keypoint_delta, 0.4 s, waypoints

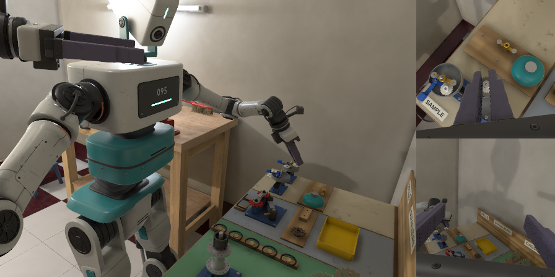R -138 40 542, 94 7 34, 34 6 -94, 128. L 381 448 998, 54 83 11, 20 0 -98, 11. Base. Camera 580, 2 35 94, 100 -6 0

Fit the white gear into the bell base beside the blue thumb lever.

R500500500 L431520489497502515495502505 B500500500
